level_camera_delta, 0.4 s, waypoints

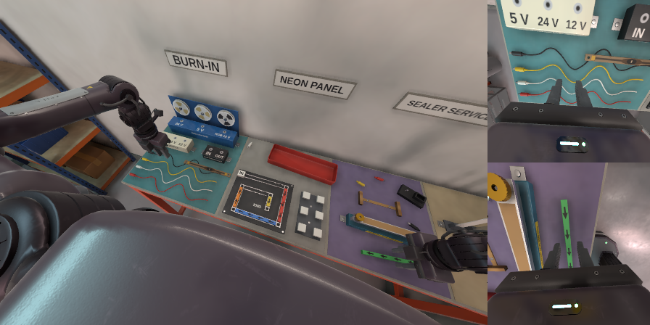R 501 606 25, 0 100 -1, -21 0 -98, 32. L -336 550 397, 0 100 0, 95 0 -32, 26. Base. Camera 1473, 0 84 54, 100 0 0

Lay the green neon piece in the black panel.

R497525503500500500500 L500500500 B500500500
